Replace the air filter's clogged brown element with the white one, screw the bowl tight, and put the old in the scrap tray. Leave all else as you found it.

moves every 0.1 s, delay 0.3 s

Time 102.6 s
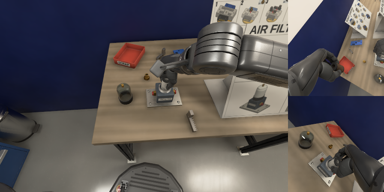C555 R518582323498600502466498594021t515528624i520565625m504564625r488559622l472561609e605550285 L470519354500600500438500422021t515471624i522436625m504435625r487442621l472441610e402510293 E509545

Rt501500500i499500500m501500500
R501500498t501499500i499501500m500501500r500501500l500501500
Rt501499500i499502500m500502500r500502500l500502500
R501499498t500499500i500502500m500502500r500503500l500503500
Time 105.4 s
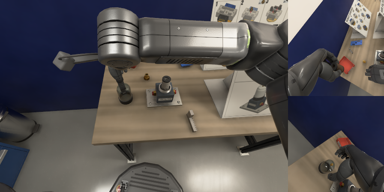C555 R479577322500600500469500595071t515504624i521589626m503589625r487589622l473590609e566538299 L470519354500600500438500422020t515472624i522436625m504436625r487442621l472441610e403510293 E509545

R501509498
R501520498
R501529498
R501528498
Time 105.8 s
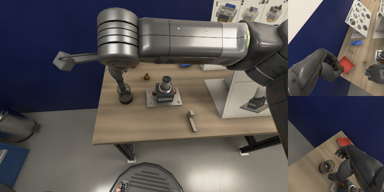C555 R479578322500600500469500595071t515504624i521589626m503589625r487589622l473590609e566538299 L470519354500600500438500422020t515472624i522436625m504436625r487442621l472441610e403510293 E509545

R501524498
R501516499
R500508499
R500504499
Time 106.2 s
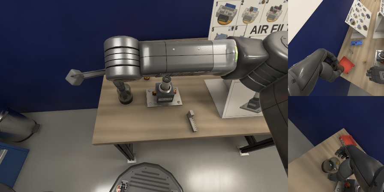C555 R479589322500600500469500595071t515504624i521589626m503589625r487589622l473590609e566545300 L470519354500600500438500422020t515472624i522436625m504436625r487442621l472441610e403510293 E509545

Lt501473490m501512494
R501500499
hold
hold
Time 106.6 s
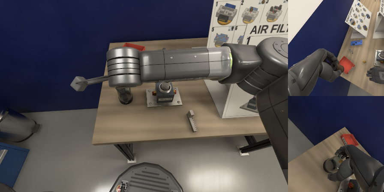C555 R479592322500600500469500595071t515504624i521589626m503589625r487589622l473590609e566546300 L470519354500600500438500422020t515472624i522436625m504436625r487442621l472441610e403510293 E509545

Rt500506500i500496500m501494500r500495500l500493500
Rt500512500i500491500m501489500r500490500l500487500
Rt500512500i500490500m500488500r500489500l500487500
Rt500511500i500490500m500488500r500488500l500488500
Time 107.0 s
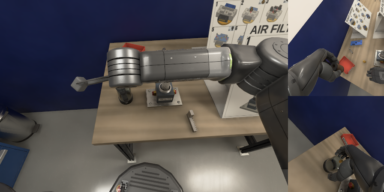C555 R479592322500600500469500595069t515504624i521589626m504589626r487589622l473588609e566546300 L470519354500600500438500422020t515472624i522437625m504436625r487442621l472441610e403510293 E509545

Rt500510500i500488500m500498500r500488500l500494500
Rt500499500i500494500r500495500l500500501
Rt501515497i500493498m500495498l500503500
Rt503532492i499486496m500490497
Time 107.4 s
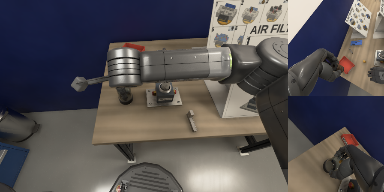C555 R479592322500600500469500595048t515515625i521578626m504578626r487574622l473572609e566546300 L470519354500600500438500422020t515472624i522437625m504436625r487442621l472441610e403510293 E509545

Rt504544485i499480495m500488497
Ri499478495m500487497
R501494499t503542485i500474494m501484496r500497499l500497500
R501486499m501483495e500489499
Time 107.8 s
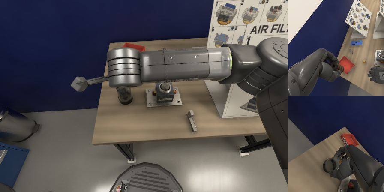C555 R479592322500600500469500595046t516518624i521578625m504578625r487573622l473575609e566546300 L470519354500600500438500422020t515472624i522437625m504436625r487442621l472441610e403510293 E509545

R502473499i499473493
R505461499501498500500r500499500
R515456499500492500500
R528457499500485500500
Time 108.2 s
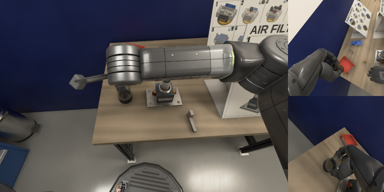C555 R479589322500600500469500595045t515518624i522578625m504579626r487570621l472572609e566545300 L470519354500600500438500422020t515472624i522437625m504436625r487442621l472441610e403510293 E509545

R539461499500479501500
R545464500500475501500
R548467500500473500500
R550469499500472500500
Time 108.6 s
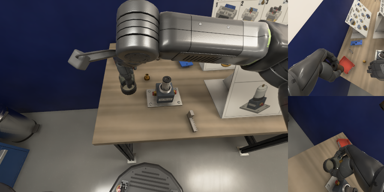C555 R486573322500600500456500590045t515518624i521578625m503578625r487570621l472572609e573538298 L470519354500600500438500422020t515472624i522437625m504436625r487442621l472441610e403510293 E509545

R549476499500473500500
R548485500500473500500
R539496500500478500500e527513484
R525504499500485500500 Lt503473491
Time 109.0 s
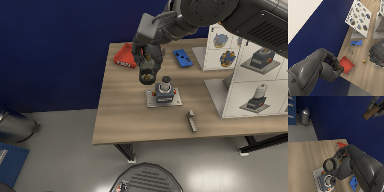C555 R506560322500600501424499565045t515518624i521578625m503578625r487570621l472572609e597540289 L470519354500600500438500422020t515472624i522437625m504436625r487442621l472441610e402510293 E509545

R512506499500493499500
R505504499500497499500
R502502499
R501501499
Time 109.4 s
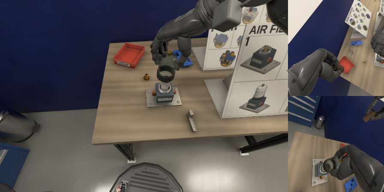C555 R517560322499600501412499547045t515518624i521578625m503578625r487570621l472572609e604544284 L469519354500600500438500422020t515472624i522437625m504436624r487442621l472441610e402510293 E509545

R501500499500500500500
Lt503472490i498518494
hold
R500499499
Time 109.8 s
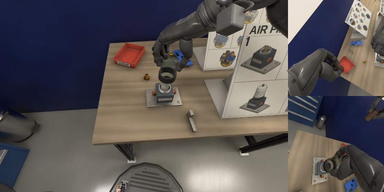C555 R518561322500600500411500546045t515518624i521578625m503578625r487570621l472572609e605545284 L469519354500600500438500422020t515472624i522437625m504436624r487442621l472441610e402510293 E509545

R500506499
R501514499
R501520499
R501519499
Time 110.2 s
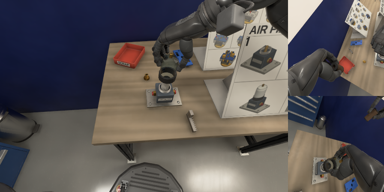C555 R518562322500600500411500546045t515518624i521578625m503578625r487570621l472572609e605546284 L470519354500600500438500422021t516472624i521437626m504436624r487442621l472441610e402510293 E509545

R500515499
R500511499
R500506499
R500504499
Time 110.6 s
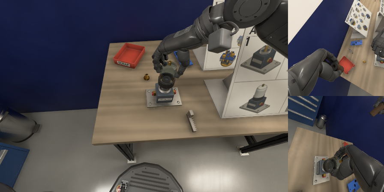C555 R518569322500600500411500546045t515518624i521578625m503578625r487570621l472572609e606550283 L470519354500600500438500422021t516472624i521437626m504436624r487442621l472441610e402510293 E509545

Lt501472489m501511496
hold
hold
R501501498501500500500
